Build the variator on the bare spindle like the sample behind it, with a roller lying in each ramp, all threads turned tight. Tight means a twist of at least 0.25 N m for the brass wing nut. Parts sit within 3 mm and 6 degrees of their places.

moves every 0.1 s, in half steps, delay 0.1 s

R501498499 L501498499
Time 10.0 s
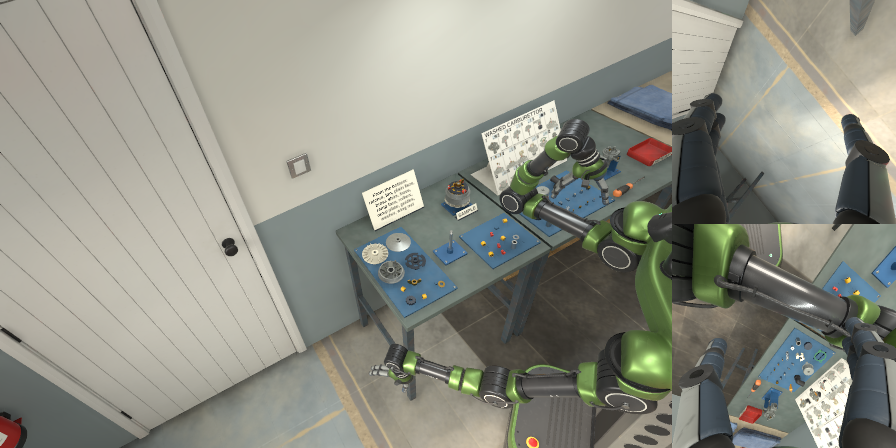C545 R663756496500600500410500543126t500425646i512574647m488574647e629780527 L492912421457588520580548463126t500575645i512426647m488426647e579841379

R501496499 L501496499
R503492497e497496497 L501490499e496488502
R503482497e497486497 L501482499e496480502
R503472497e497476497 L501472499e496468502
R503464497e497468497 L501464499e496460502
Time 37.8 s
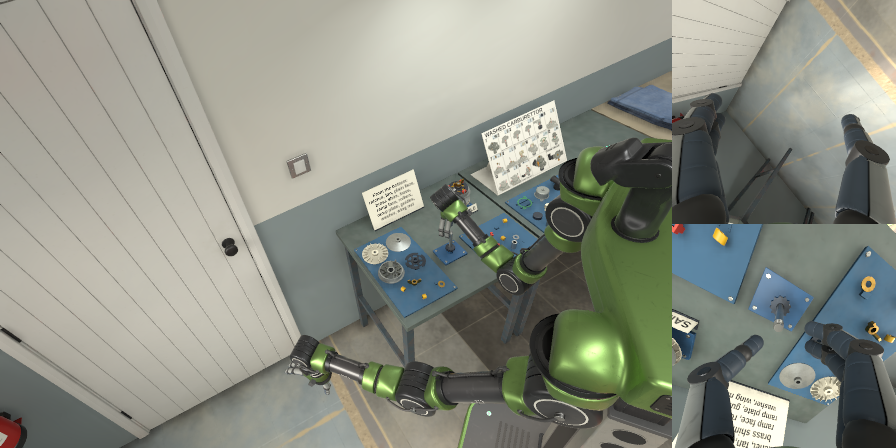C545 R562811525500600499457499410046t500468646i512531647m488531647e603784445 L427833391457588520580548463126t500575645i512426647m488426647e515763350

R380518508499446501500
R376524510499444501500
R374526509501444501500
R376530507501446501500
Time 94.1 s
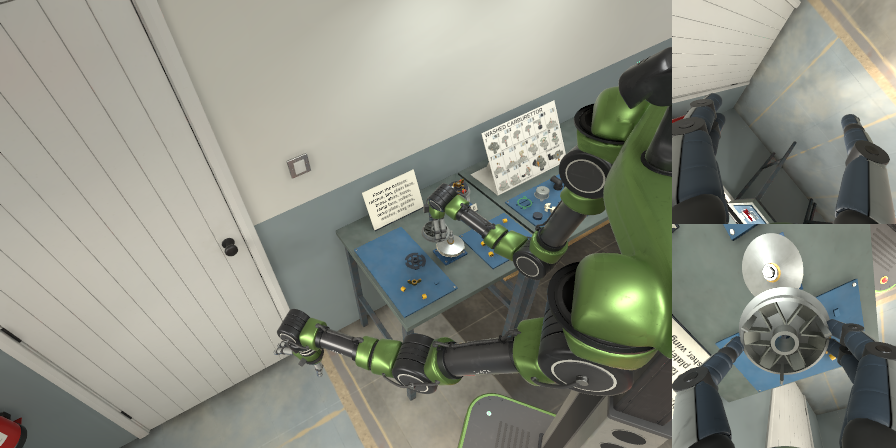C545 R552802519500600500513500401087t500448646i512552647m488552646e610752435 L427798391457588520580548463126t500575645i512426647m488426647e515728350

R516498503501500501500
R532498510
R556500515
R571500520
R572502521500498500500
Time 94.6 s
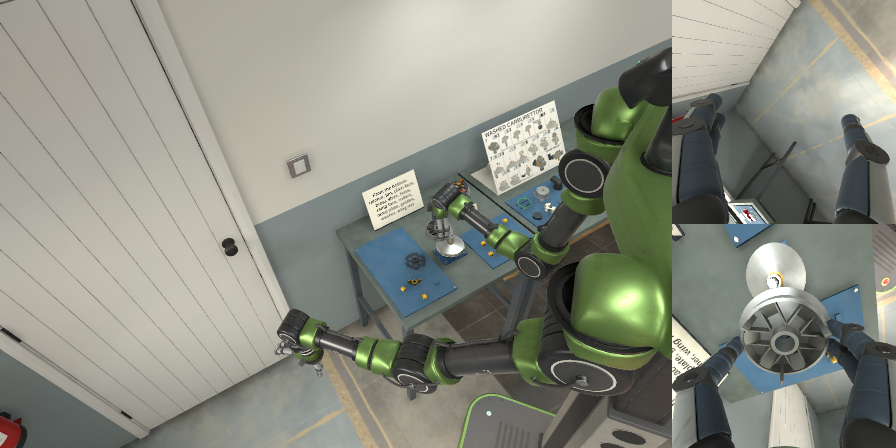C545 R558802521499600500513501401087t500448646i512552647m488552646e613753433 L427798391457588520580548463126t500575645i512426647m488426647e515728350

R561504519
R542512510
R522518506
R508520500
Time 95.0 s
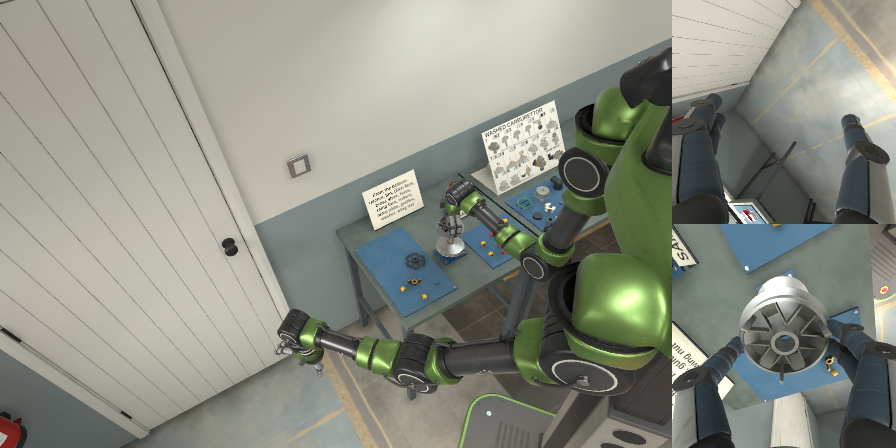C545 R568804524499600500513500401087t500448646i512552647m488552646e615753432 L427798391457588520580548463126t500575645i512426647m488426647e515728350

R503522500
R501524499
R501530499
R501526499
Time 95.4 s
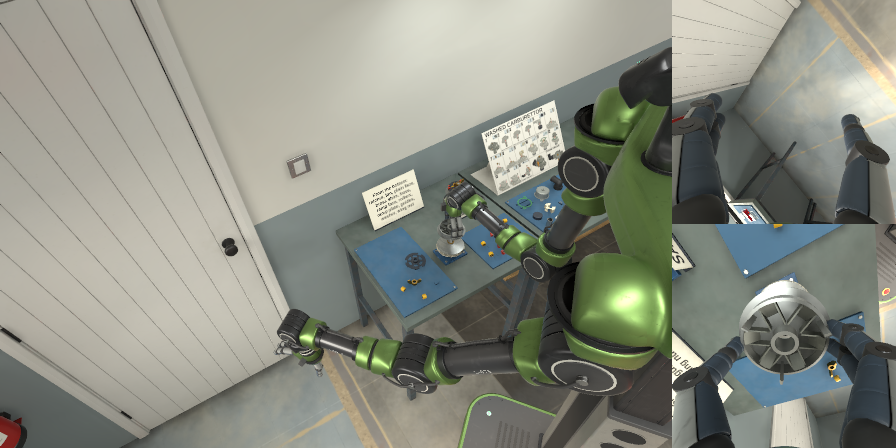C545 R569809525499600500514500401087t500448646i512552647m488552646e615753432 L427798391457588520580548463126t500575645i512426647m488426647e515728350

R501520499
R501512499501500501500
R501508496
R501504496
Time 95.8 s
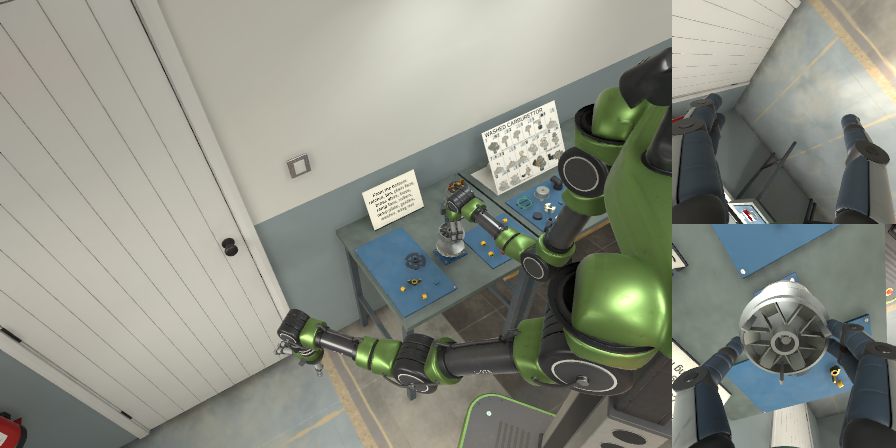C545 R569813525499600500513501401087t500448646i512552646m488552646e615753432 L427798391457588520580548463126t500575645i512426647m488426647e515728350

hold
hold
hold
R501506499
R501516499
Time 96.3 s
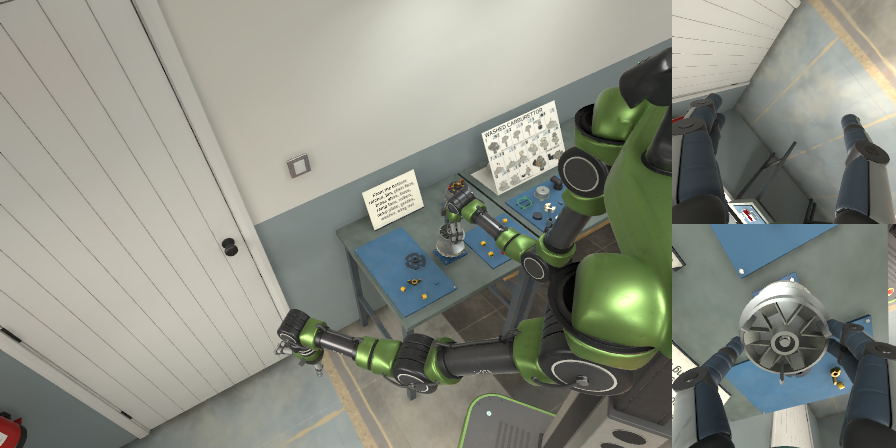C545 R568814524499600501514501401087t500448646i512552647m488552646e615753432 L427798391457588520580548463126t500575645i512426647m488426647e515728350

R501526499
R501530499
R501526499
R501520499
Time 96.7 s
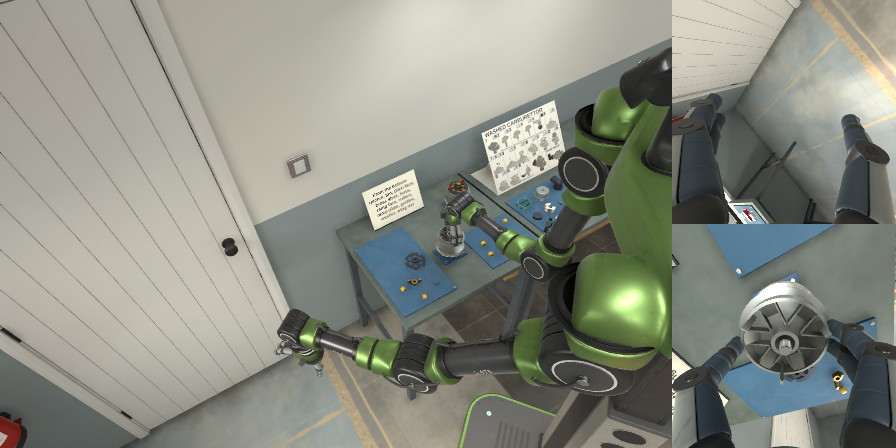C545 R569819524499600501514501401087t500448646i512552647m488552646e615753432 L427798391457588520580548463126t500575645i512426647m488426647e515728350

hold
hold
hold
R501500499t500511500i500491500m500490500
Rt500504500i500497500m500497500
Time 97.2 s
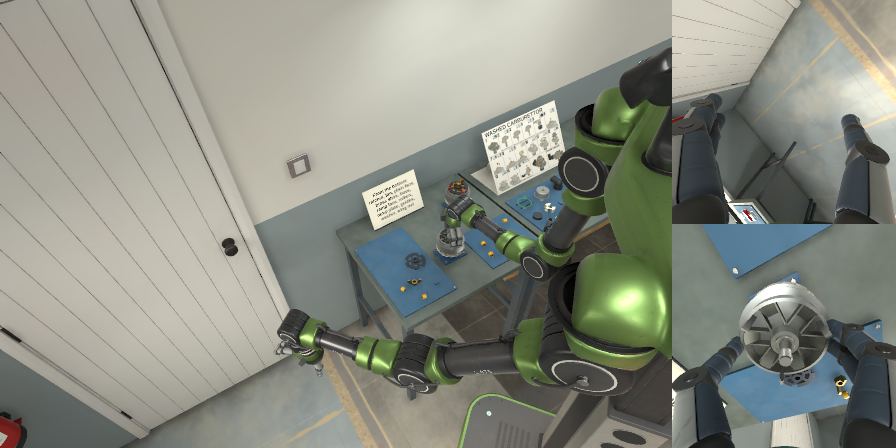C545 R569821525499600501514501401087t500448646i512552647m488552646e615753432 L427798391457588520580548463126t500575645i512426647m488426647e515728350

Rt500499500i500501500m500501500
Rt500498500i500502500m500502500
Rt500497500i500503500m500503500
Rt500496500i500504500m500504500
Rt500493500i500506500m500506500
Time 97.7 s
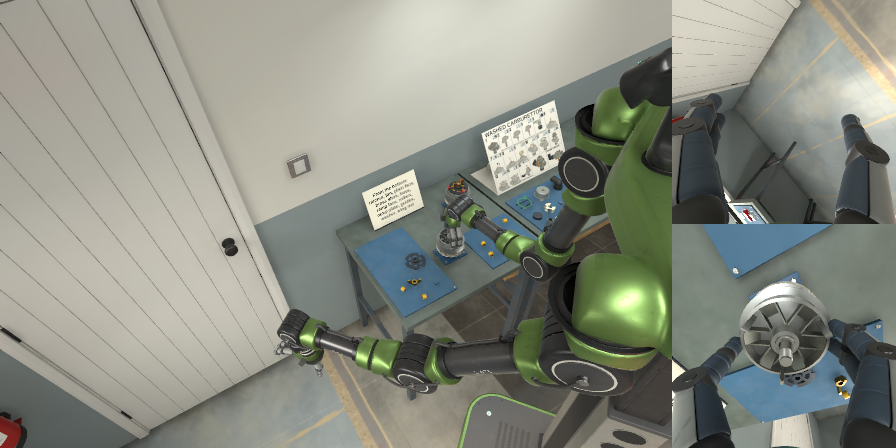C545 R568821525499600501514501401094t500445645i512555646m488556646e615753433 L427798391457588520580548463126t500575645i512426647m488426647e515728350

Rm500504500
hold
hold
R501496499
R501486499
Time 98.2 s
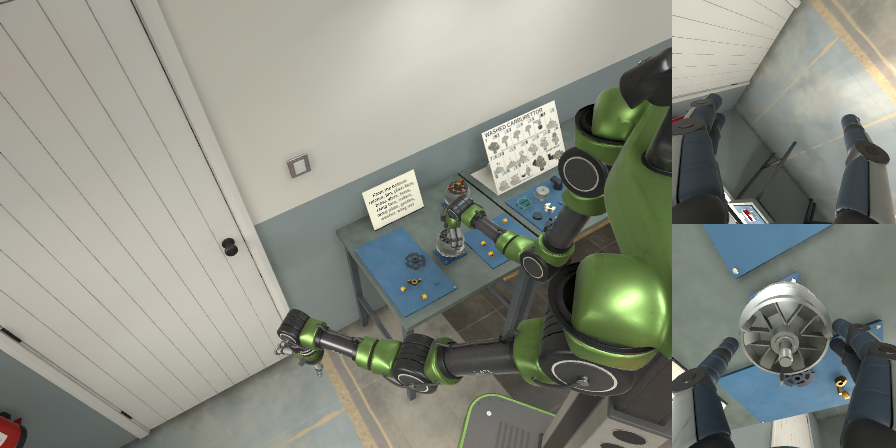C545 R569821525499600501514501401103t500439645i512560646m488559646e615753432 L427798391457588520580548463126t500575645i512426647m488426647e515728350

R500474497
R500460497
R503452497
R501456499
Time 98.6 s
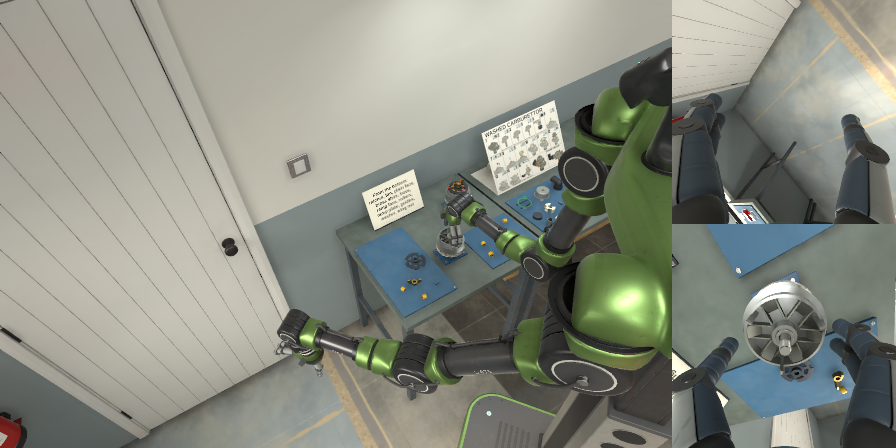C545 R568816524499600501514501401104t500439645i512560646m488559646e615753432 L427798391457588520580548463126t500575645i512426647m488426647e515728350

R501468499
R501484499
hold
hold
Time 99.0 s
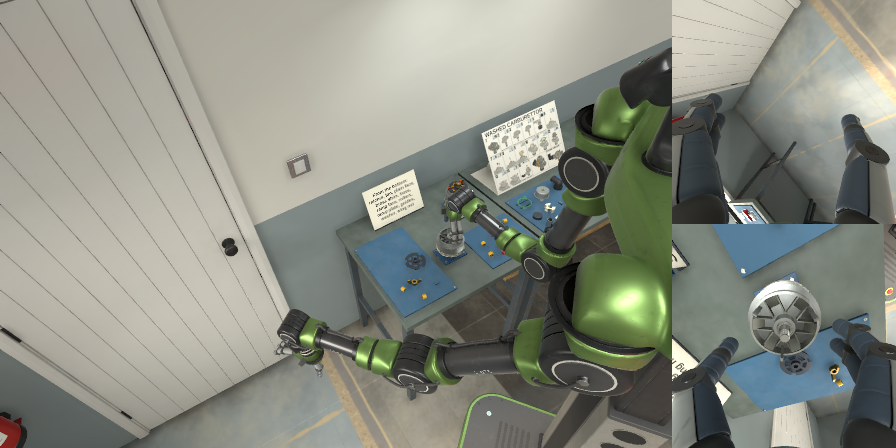C545 R568812524499600501514501401104t500439645i512560646m488559646e615753432 L427798391457588520580548463126t500575645i512426647m488426647e515728350

R513488501500504500500t500504500i500495500m500495500
R527480503500508500500t500512500i500488500m500487500
R556486507500514500500t500512500i500487500
R583500509500522500500t500512500i500487500m500487500
R604522512500528500500t500512500i500488500m500488500
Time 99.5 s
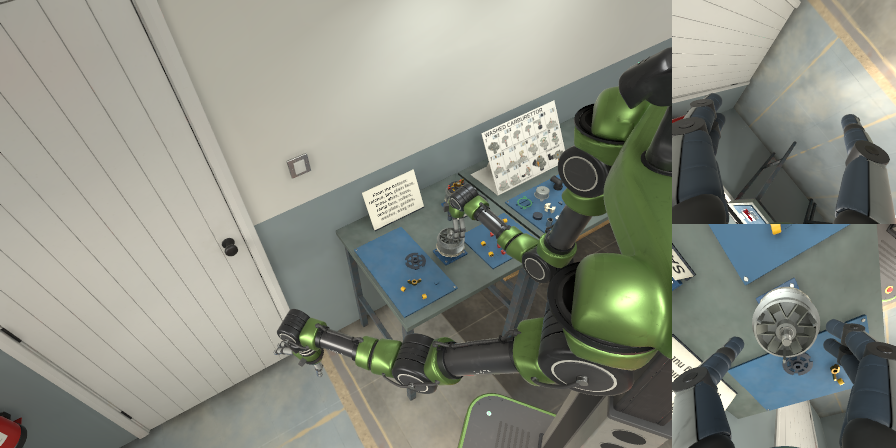C545 R574810526499600501508501400082t500449646i512549646m488548646e617753430 L427798391457588520580548463126t500575645i512426647m488426647e515728350

R613540515499530499500t500512500i500488500m500488500
R607560515499530499500t500512500i500488500m500488500
R594572512500526497500t500512500i500488500m500488500
R571578507501520499500t500512500i500488500m500488500
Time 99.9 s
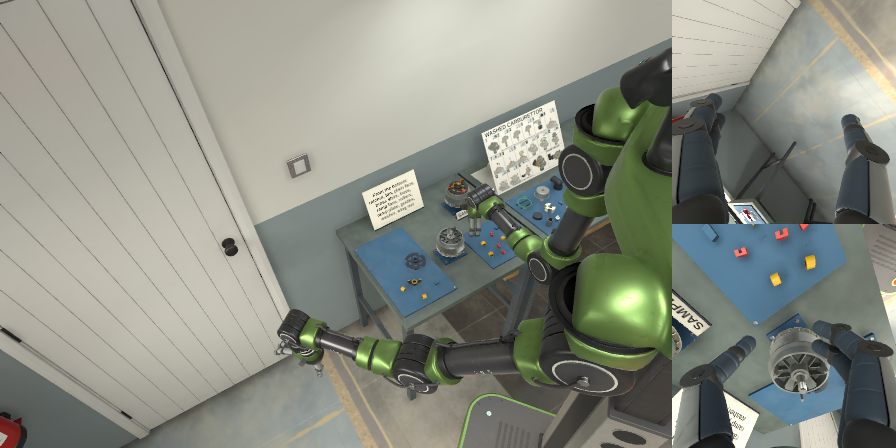C545 R594818528499600500489500401056t500463646i512536646m488535646e619753429 L427798391457588520580548463126t500575645i512426647m488426647e515728350

R547572504501512499500t500512500i500488500m500488500
R526556501t500512500i500488500m500488500
R511538499t500503499i500498500m500498500
R504520498500502500500t500510497i500493498m500493498
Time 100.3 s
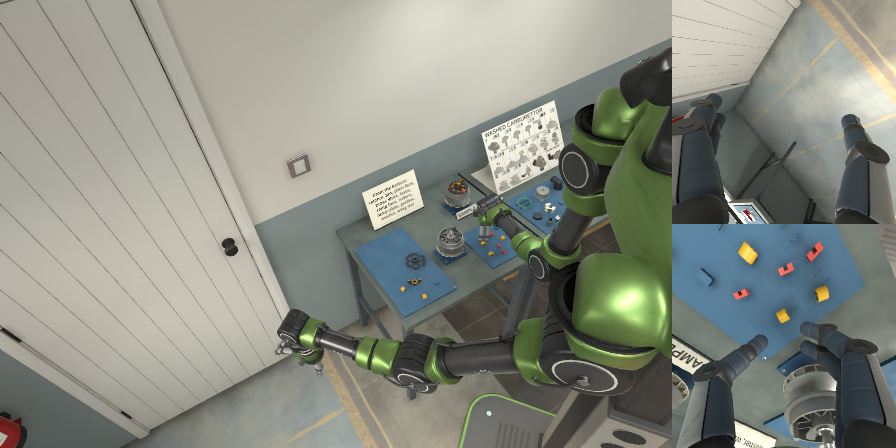C545 R602830529500600500482500402028t500477646i512522647m488522647e619753430 L427798391457588520580548463126t500575645i512426647m488426647e515728350

Rt500502500i500499500m500499500
R501500499t500509498i500493499m500493499
Rt500499501i500499501m500499501
Rt500503499i500497499m500497499
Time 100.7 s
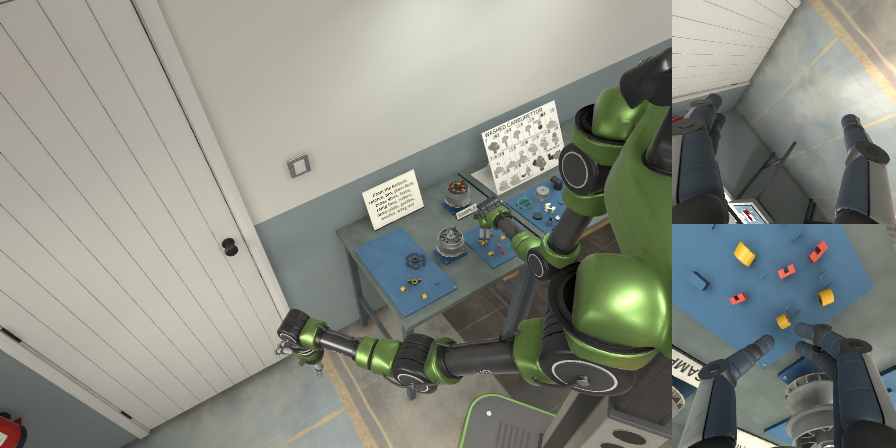C545 R602832529499600500481500402019t500483644i512519646m488518646e619753431 L427798391457588520580548463126t500575645i512426647m488426647e515728350

Rt500509497i500492498m500493498
Rt500501500i500499500m500499500
Rt500504499i500496499m500496499
Rt500493503i500504502m500504502
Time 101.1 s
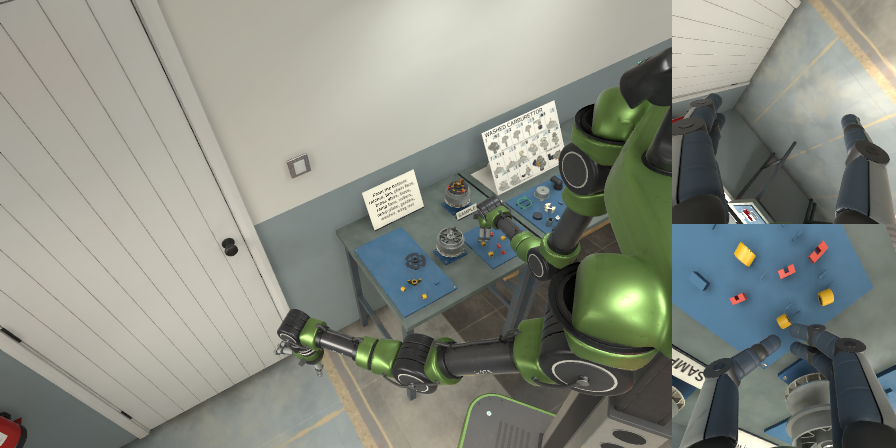C545 R602832529500600500481500402011t500486643i512515645m488514645e619753431 L427798391457588520580548463126t500575645i512426647m488426647e515728350

hold
hold
R503510497
R503522497501498499500
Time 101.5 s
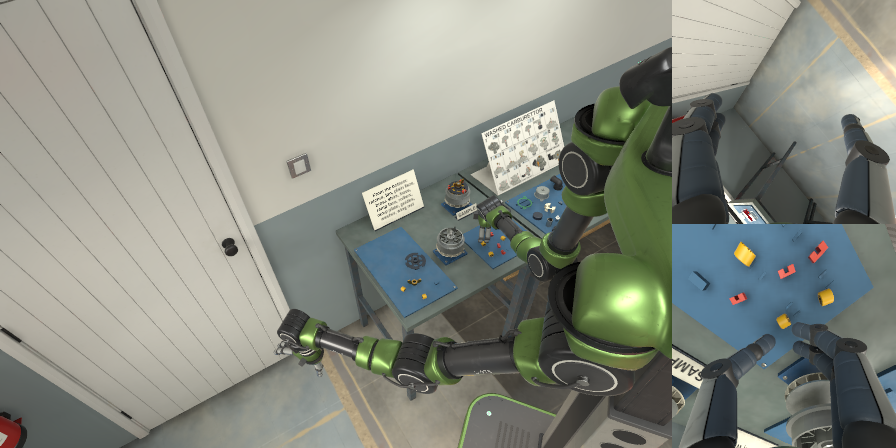C545 R602832529500600500481500402019t500481645i512517647m488517647e619753431 L427798391457588520580548463126t500575645i512426647m488426647e515728350

R503532497
R503536497
R501532499
R501524499
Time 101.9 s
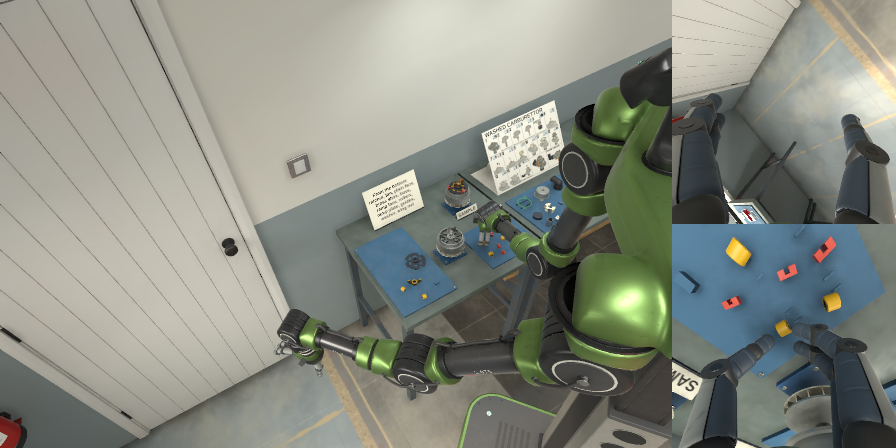C545 R602839529500600500482500402019t500481646i512518647m488517647e618753433 L427798391457588520580548463126t500575645i512426647m488426647e515728350

R501514499
hold
hold
R501498499
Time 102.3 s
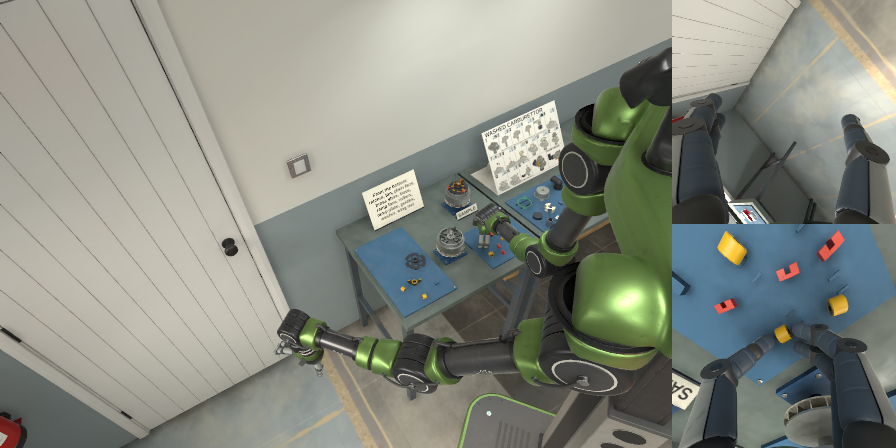C545 R602841529500600500482500402019t500481646i512518647m488517647e618753433 L427798391457588520580548463126t500575645i512426647m488426647e515728350

hold
Rt500504500i500496500m500496500
Rt500505500i500495500m500495500
Rt500505500i500495500m500495500
Rt500502499i500498499m500499499
Rt500505499i500496499m500496499
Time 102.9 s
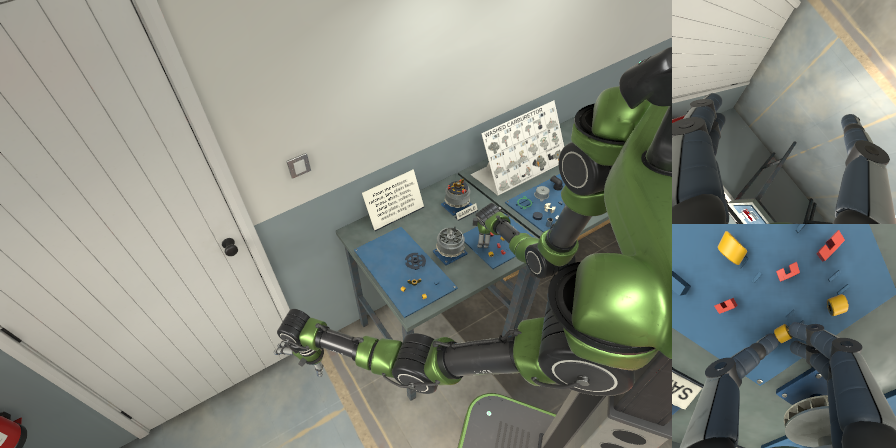C545 R602841529500600500482500402010t500486646i512513647m488513647e618753433 L427798391457588520580548463126t500575645i512426647m488426647e515728350

Rt500508497i500494498m500494498
R501496499t500509497i500493498m500493498
R501482499t500507497i500492497
R500466497501502501500t500505498
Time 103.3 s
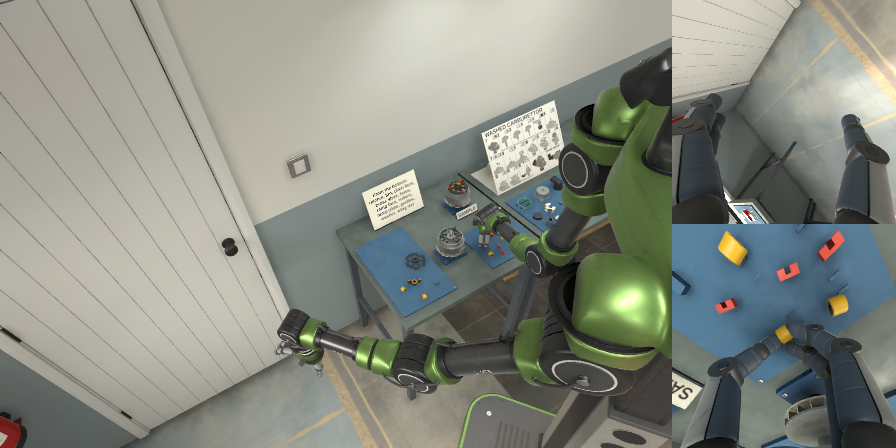C545 R602840529500600500482500402004t500489644i512513647m488507645e618753433 L427798391457588520580548463126t500575645i512426647m488426647e515728350

R493440499500516506500t500504499i500492498m500499500
R482422500498534509500t500503499i500493497
R463412499498564514500m500501500
R446412500500592521500t500502499i500494498m500501501
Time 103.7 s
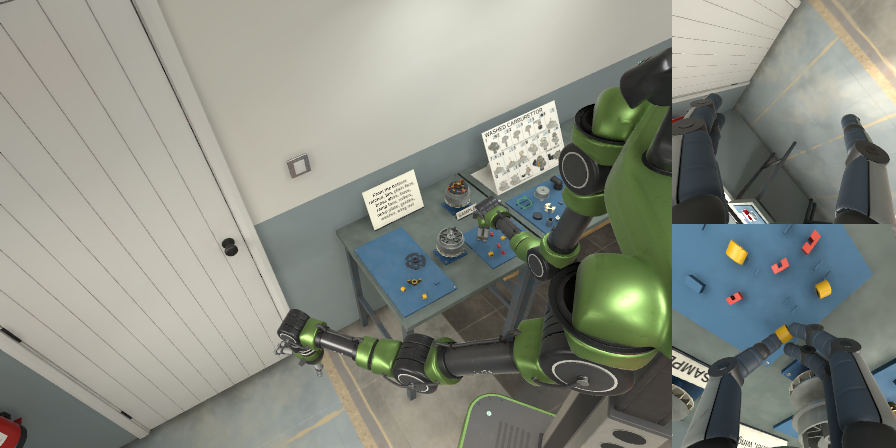C545 R599828529495600500464499407004t500489645i512513647m488506644e618753431 L427798391457588520580548463126t500575645i512426647m488426647e515728350

R435422501504612525500m500502500
R431434500509620526500m500502501
R428448500514622523500
R428456500517622520500
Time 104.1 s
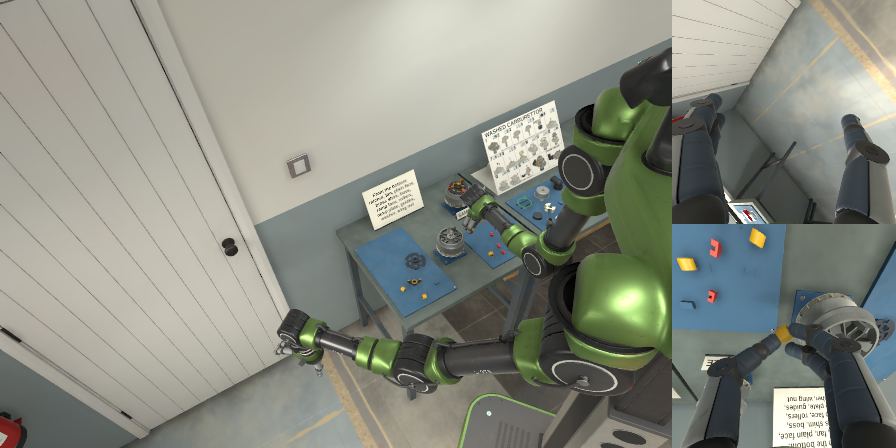C545 R586815530484598513412492453005t500488645i512513647m488508645e615753435 L427798391457588520580548463126t500575645i512426647m488426647e515728350

R431466500519620517500
R435476498521614513500
R443488500519598509500
R455498500516580506500
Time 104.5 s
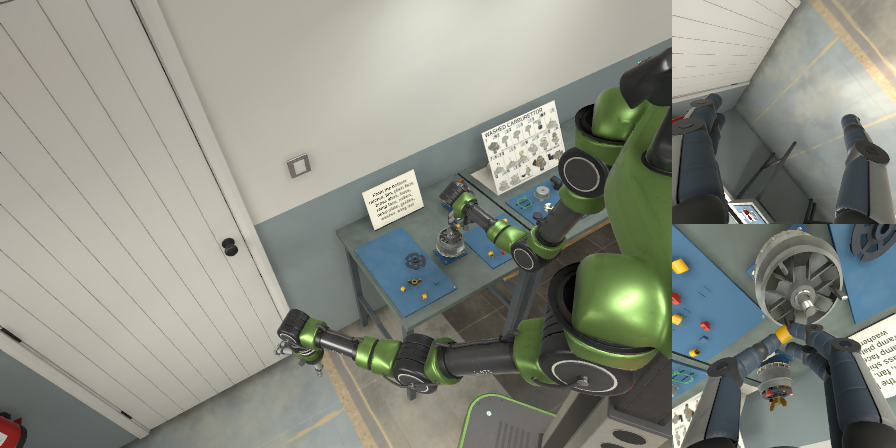C545 R574811530493593535403485519005t500488645i512513647m488508645e608751442 L427798391457588520580548463126t500575645i512426647m488426647e515728350

R469506499511556502500
R483510498507534501500
R494508497
hold
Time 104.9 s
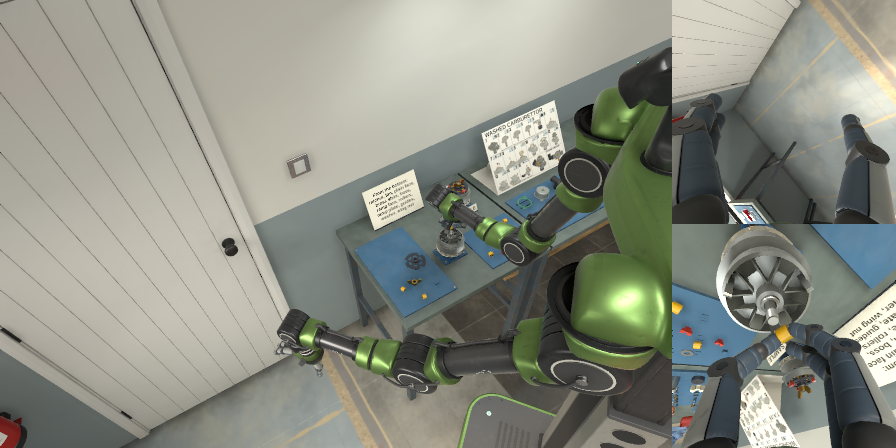C545 R570812531502591541412482543005t500488645i512513647m488508645e604749445 L427799391457588520580548463126t500575645i512426647m488426647e515728350

hold
hold
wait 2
Ri500493498
hold
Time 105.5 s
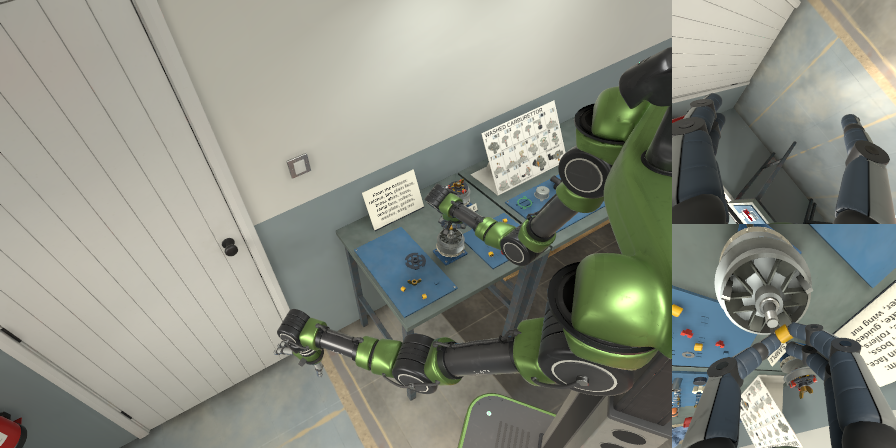C545 R570813531502591541412482543005t500488645i512513647m488508645e604749445 L427798391457588520580548463126t500575645i512426647m488426647e515728350

hold
R500506497500504503500
R499514499499506504500
R499518499499506504500
R499518499t500502500
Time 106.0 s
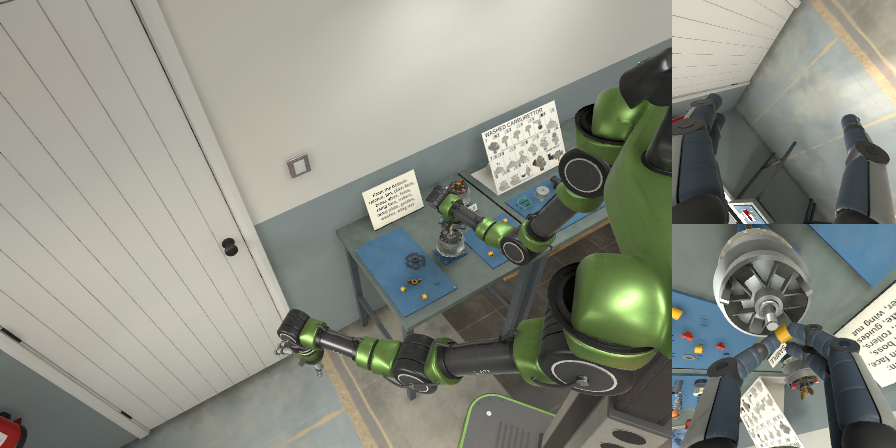C545 R569814531501591541413481545006t500488645i512512647m488508645e604749446 L427798391457588520580548463126t500575645i512426647m488426647e515728350

R500518497i500494497
R500516497
R501510499501500501500i500495498
Ri500496499m500501500
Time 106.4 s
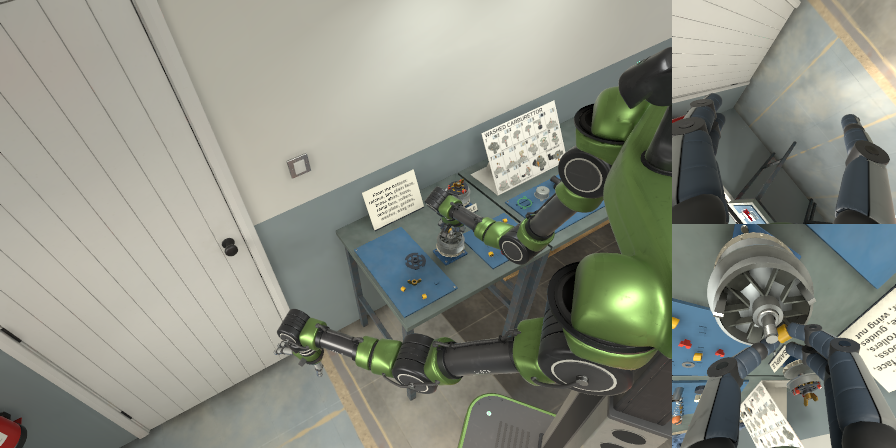C545 R569818531501591541414480546006t500487646i512512646m488508645e603749447 L427798391457588520580548463126t500575645i512426647m488426647e515728350

R503498497t500503499i500497499
hold
Rt500502499
Ri500497499
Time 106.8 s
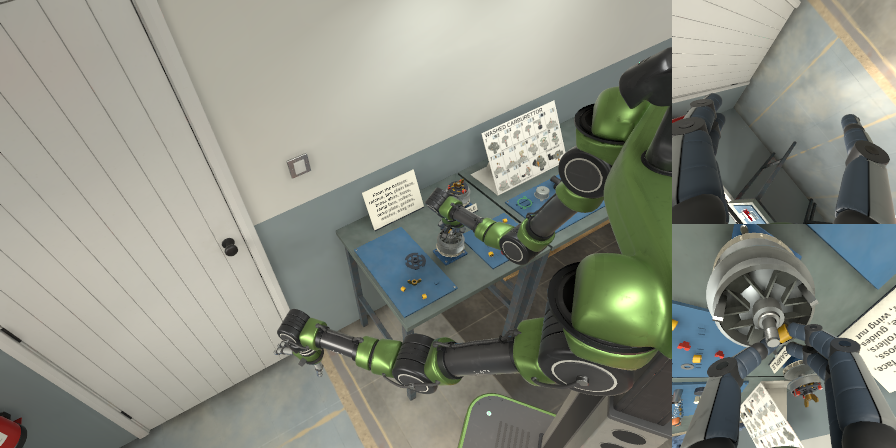C545 R569818531501591541414480546007t500487646i512512647m488509645e604749446 L427798391457588520580548463126t500575645i512426647m488426647e515728350

Rt500501500i500499500
Rt500499500i500501500
Rt500498500i500502500m500502500
Rt500497500i500503500m500504500
